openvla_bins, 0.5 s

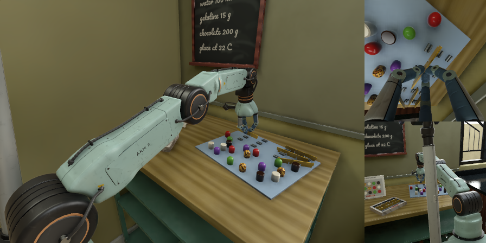R 298 39 863, 21 86 47, 82 -41 39, 0, tips 0 -10 147, 6 4 146, -6 4 146. Base. Camera 454, -3 -92 -39

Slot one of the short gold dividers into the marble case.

41 102 129 131 156 152 0 128 128 128 128 128 128 128 128 128 128 128 128
